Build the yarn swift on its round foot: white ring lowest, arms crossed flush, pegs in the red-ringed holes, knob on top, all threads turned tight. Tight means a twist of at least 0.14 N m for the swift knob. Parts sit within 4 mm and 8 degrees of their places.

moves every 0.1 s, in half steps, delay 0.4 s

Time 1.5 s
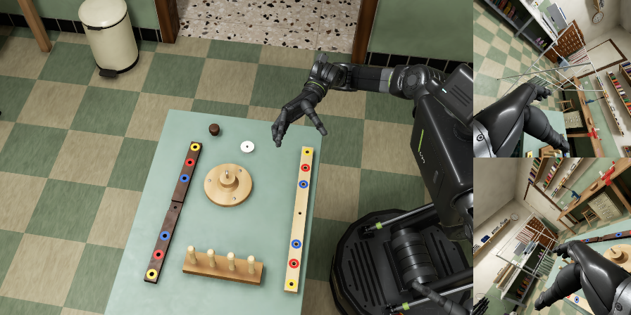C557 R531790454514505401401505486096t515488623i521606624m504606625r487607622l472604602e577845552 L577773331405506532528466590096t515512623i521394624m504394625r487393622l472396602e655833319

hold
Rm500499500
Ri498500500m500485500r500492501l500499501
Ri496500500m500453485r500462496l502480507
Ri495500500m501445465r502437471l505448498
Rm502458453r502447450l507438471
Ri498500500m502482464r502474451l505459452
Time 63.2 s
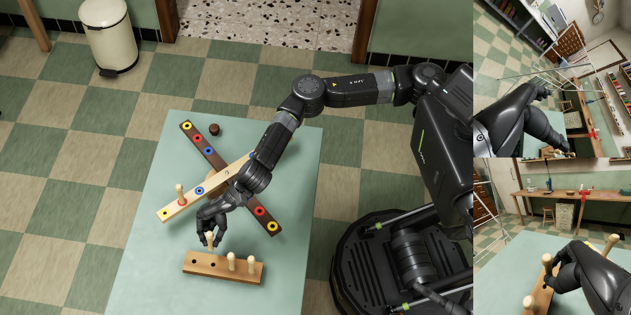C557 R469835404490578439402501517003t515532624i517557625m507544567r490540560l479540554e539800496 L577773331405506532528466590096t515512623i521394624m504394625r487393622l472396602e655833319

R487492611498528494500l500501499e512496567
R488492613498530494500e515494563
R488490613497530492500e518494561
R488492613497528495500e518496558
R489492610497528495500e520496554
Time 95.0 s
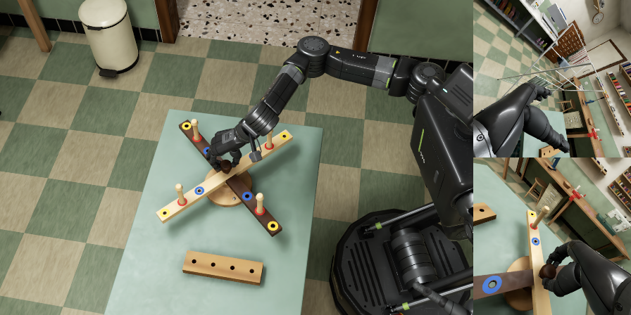C557 R480836463500600500400500499026t516525625i524566626m506566625r490543556l478542551e545798531 L577773332405506532528466590096t515512623i521394624m504394625r487393622l472396602e655833320

R501508502
R502508503
R502506503
R501502502
hold
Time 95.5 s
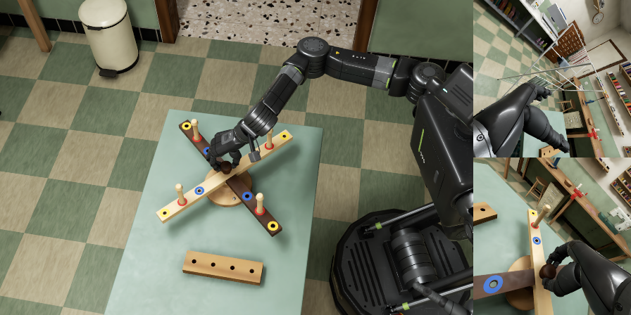C557 R480837463502600499400502499026t516525625i524566626m506566625r490543556l478542551e545799531 L577773332405506532528466590096t515512623i521394624m504394625r487393622l472396602e655833320

hold
R503500501501502502500
R503500501499508503500
R503500501499530503500
R503500501500552500500e485492461
R502500499500562500500
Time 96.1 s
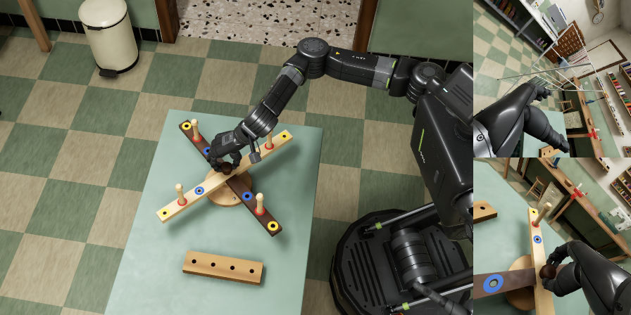C557 R480838463502600499400502499026t516524625i524566626m506566625r490543556l478542551e545799531 L577773332405506532528466590096t515512623i521394624m504394625r487393622l472396602e655833320

R502500499500560500500
R501498502500560500500
R501500502500560500500
R501500502500562500500e488494438
R501500502500560500500t503514497i498491498m500495498
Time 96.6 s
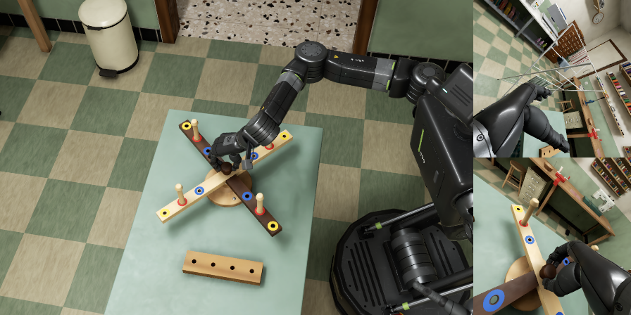C557 R480838463500600499404500529026t515525625i524566626m506566625r490543556l478542551e542798525 L577773332405506532528466590096t515512623i521394624m504394625r487393622l472396602e655833319

R501500502500538500500t501505499i499497499m500498499
R501500502500510500500t500499500i500501500m500501500
R501500502500476500500t500499500i500501500m500501500
R501500502500448500500t500498500i500502500m500502500
R501498502500422500500t500498500i500502500m500502500
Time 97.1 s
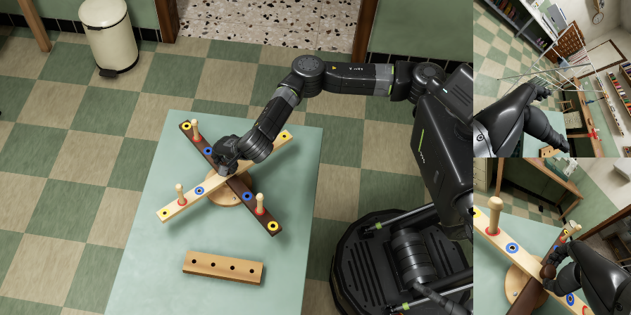C557 R480838463500600500433500574027t515525625i524566626m506566625r490543556l478542551e540798511 L577773331405506532528466590096t515512623i521394624m504394625r487393622l472396602e655833320

R501498502500404500500t500495500i500506500m500505500r500499501l500499501e519500587
R501498502500394500500t500496500m500506500r500500503
R501498502499390498500t501498500m500504500r500498506l501498505
R501496502499392498500m500501500r500499503l500499503
R501498504500394500500r500497504l501499505e524506552
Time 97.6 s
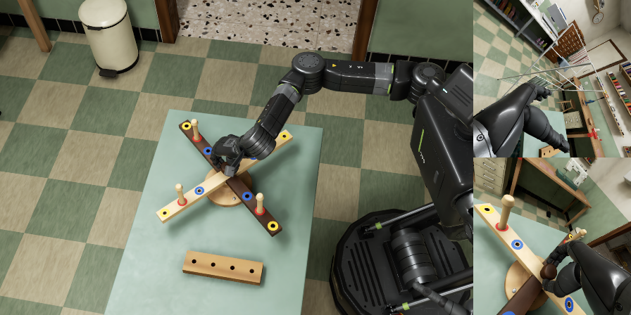C557 R480839463500600500415500553032t514522625i524569626m506569625r490543556l478542551e541799518 L577773332405506532528466590096t515512623i521394624m504394625r487393622l472396602e655833320

R501498504498400501500t500501500i500499500r500499505l500499504e516498533
R499498503497408499500l501499504
R499498503497408499500r500500502
R499500503499408498500r500500501
R499500503500404500500
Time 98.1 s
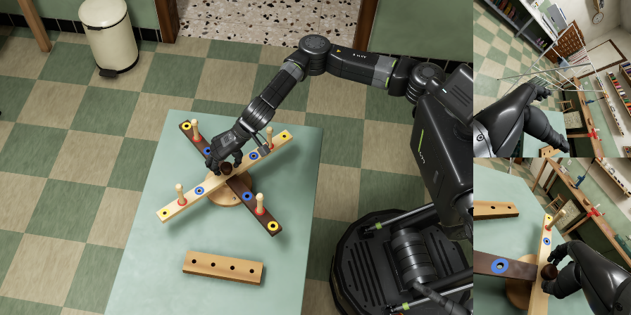C557 R480839462501600501408501461040t515519625i524574626m506574625r490541561l478540555e547800536 L577773332405506532528466590096t515512623i521394624m504394625r487393622l472396602e655833319

R502498499500402500500
R503498501500400500500t500504500i499495500m500497500
R503496501500412500500t500506500i499493500m500495500
R501498502500432500500t500506500i500493500m500495500
R502498503500464500500t500501500i500493500m500495500
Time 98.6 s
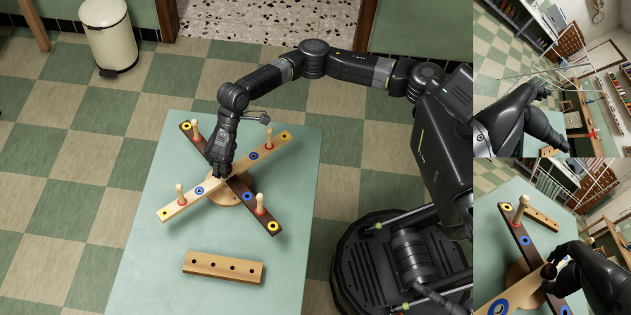C557 R480839463501600500467500405039t515520625i524573626m506574625r490540566l479539559e545803532 L577773332405506532528466590096t515512623i521394624m504394625r487393622l472396602e655833319

R502498503501496502500i500498499m500495500
R501498504501530502500m500495500e508508553
R499498506501558502500t499503499i500497499m500499500
R501498504500584500500t500510498i499493499m500498499r500500499
R501500504500600500500t502516496i499489498m500494497r500500497l500500498
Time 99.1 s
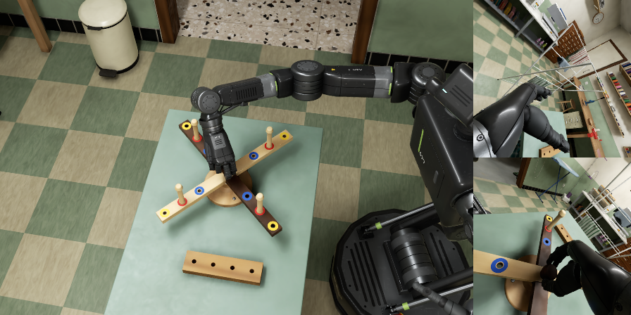C557 R480839462501600499533499405030t516522625i524567626m506568625r490540566l479539559e540800510 L577773331405506532528466590096t515512623i521394624m504394625r487393622l472396602e655833319

R501500504498602501500t503520495i498488497m500491496l501500497
R499498503499598503500r500500497e525482561
R499498503499594503500t504518496r500500497l501501497
R502498503498592501500r500500497
R502498503498592501500r500500497l500500498
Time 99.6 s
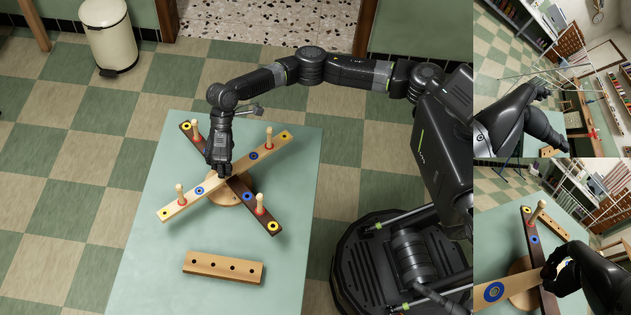C557 R480839462501600500479500402028t514524624i524566626m506567626r490540565l479539559e544803529 L577773332405506532528466590096t515512623i521394624m504394625r487393622l472396602e655833319

R501498502498598501500m499491497r500500497l500500498
R501498502501602502500
R501496502501606502500
R502496503501608502500i498487496r500501498l500501498
R502496503500610500500
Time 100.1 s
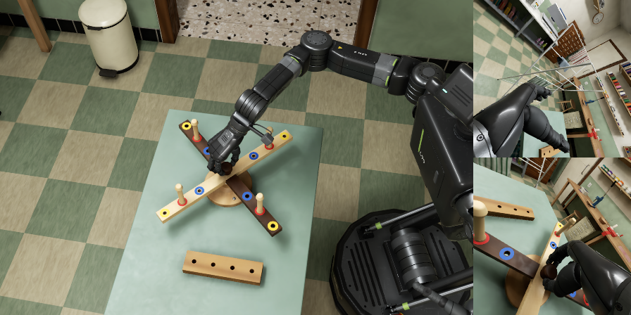C557 R480839463501600499413500451027t514524624i524566626m506567625r490540560l479539555e548799538 L577773332405506532528466590096t515512623i521394624m504394625r487393622l472396602e655833320

R501496502500602500500e477494407
R503496501502586499500t504518495r499501499l500501499
R504496502503564501500
R504496502502534499500
R503496501r500502499l500501500
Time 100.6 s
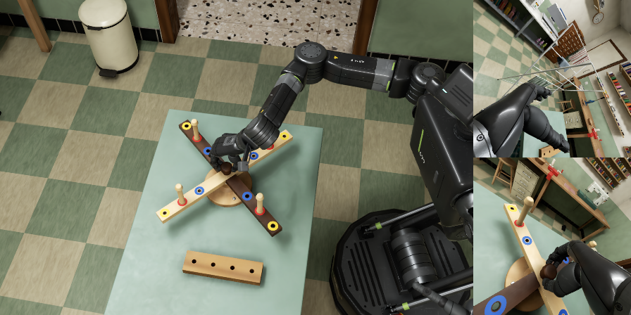C557 R480839463500600499409501542027t515524625i524565626m505566625r490541557l479540552e542797522 L577773332405506532528466590096t515512623i521394624m504394625r487393622l472396602e655833319

hold
hold
R503496501500498500500t501511498i498492498m500496498
R503496501500492500500t500502500i500499500m500499500r500499500
R503496501498472501500t500499500i500501500m500501500
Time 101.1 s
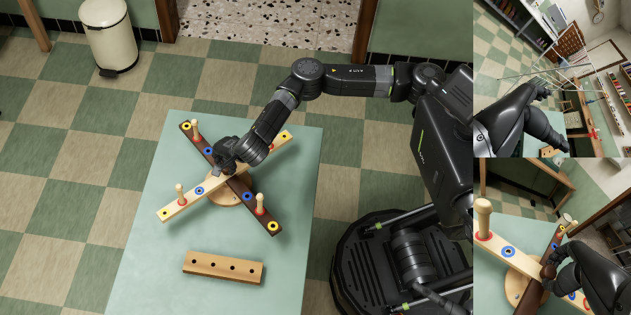C557 R480839463501600500439501579027t516524625i525565626m505566625r490542556l478542551e539797509 L577773332405506532528466590096t515512623i521394624m504394625r487393622l472396602e655833319

R503496501498448501500t500498500i500501500m500501500
R501498502500422500500t500498500i500501500m500501500e513496571
R501500502500404500500t500497500i500502500m500502500
R501500502500394500500t500495500i500508499m500506500r500499502l500499501
R502500503500392500500t499498500i499506499m501506500r500498506l501497503e528508583
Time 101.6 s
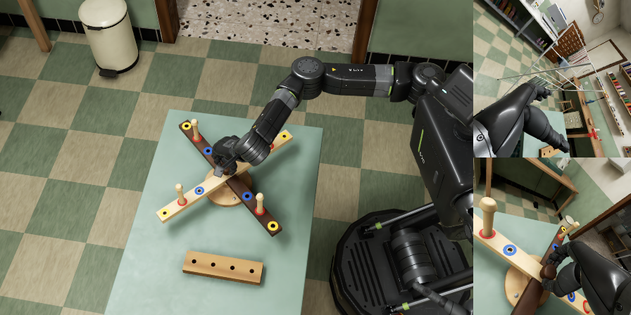C557 R480839463500600500432501573029t516523625i525567626m505567626r490542556l478542551e540797511 L577773331405506532528466590096t515512623i521394624m504394625r487393622l472396602e655833319

R501498504500394500500l501498506
R501498504500396500500i499500500m501501500l500500504
R499500503497400499500r500500502l500500503e514506531
R499500503497406499500r500500502l500500502
R499498503497408499500r500500502
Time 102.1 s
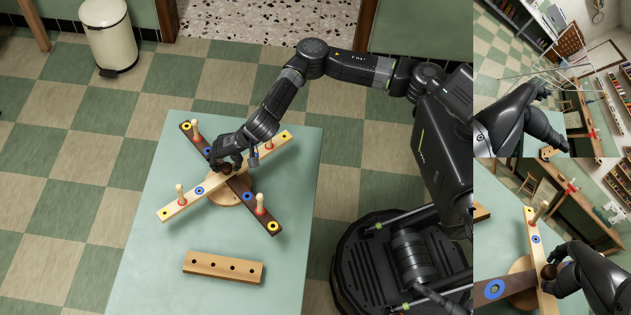C557 R480839462501600500400501498040t516519625i524574626m505573626r490541558l478541552e545798531 L577773332405506532528466590096t515512623i521394624m504394625r487393622l472396602e655833320

R501500502499410498500r500500502l500500502
R499498503500408500500r500500502
R501500502500404500500r500500502
R501498502500400500500t500504500i500496500m500496500l501499501
R503500501500410500500t500506500i500494500m500494500
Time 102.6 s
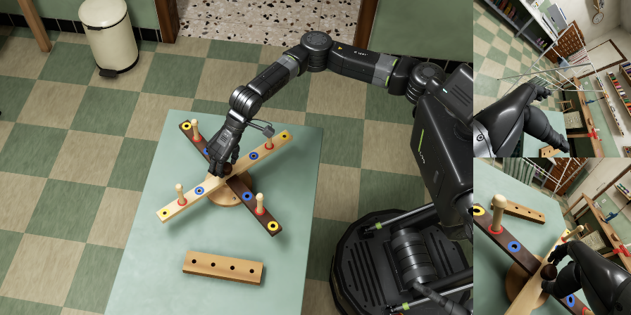C557 R480839462500600500444500417040t515519625i523574626m506574626r490540564l478540558e547802536 L577773332405506532528466590096t515512623i521394624m504394625r487393622l472396602e655833319

R503498501500428500500t500506500i500494500m500494500
R502496503500460500500t500501500i500494500m500494500
R502496503501492502500i500494500m500494500
R501498504501528502500i500494499m500497499
R501498504501554502500t500508498i500498499e513512581
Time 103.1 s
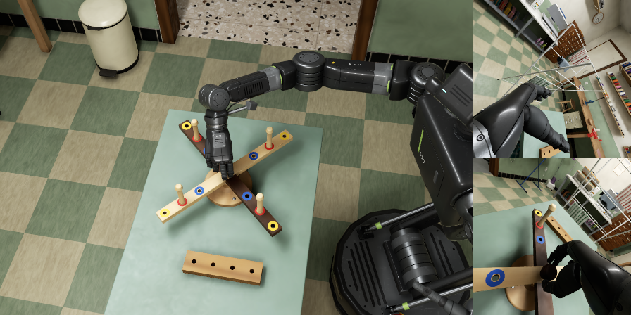C557 R480839462500600499516499401034t515522625i523571626m506571626r490540566l479539559e541802518 L577773332405506532528466590096t515512623i521394624m504394625r487393622l472396602e655833319

R499498506501580502500t501516497i499496499m500495498r500501498l500501498
R499498506500594500500t502521495i499493498m499492497r500500497l501500497
R499498503498600501500i498491497m499490496l501500497
R501498502498594501500i498490497r500500497l501500497e526482562
R501498502499592503500t502517495r500500497
